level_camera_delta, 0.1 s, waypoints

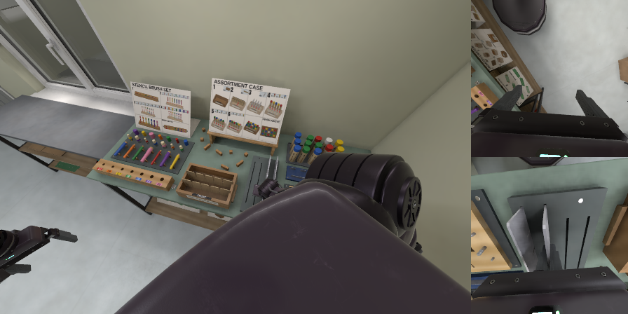R 143 774 318, 8 96 28, -97 0 26, 2. L -557 565 49, 0 100 0, -76 0 -65, 110. Base. Head -41 54. Camera 1633, 0 81 58, 100 0 0

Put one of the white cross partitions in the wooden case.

R490419502500500500498 L499500499500500500500 B500500500 E503500
